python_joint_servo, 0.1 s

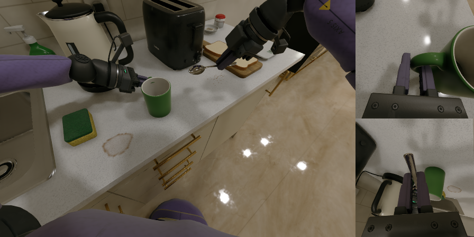R joints 99 30 -70 73 -80 84 -71, 470 -56 128, 16 48 -86, -87 -34 -35, 6. L joints -60 118 48 99 164 -25 102, 446 150 55, 45 -74 -50, -85 -53 1, 12. Torso joints 320. Camera 125 12 323, 59 9 -80, 15 -99 0
right.servo_j([1.721, 0.531, -1.229, 1.274, -1.394, 1.460, -1.246])
right.gripper.move(0.006)
left.servo_j([-1.052, 2.053, 0.838, 1.733, 2.865, -0.443, 1.784])
left.gripper.move(0.012)
torso.move(0.320)

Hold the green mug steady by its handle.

right.servo_j([1.785, 0.522, -1.208, 1.434, -1.472, 1.419, -1.410])
right.gripper.move(0.000)
left.servo_j([-1.050, 2.054, 0.834, 1.737, 2.858, -0.431, 1.782])
left.gripper.move(0.000)
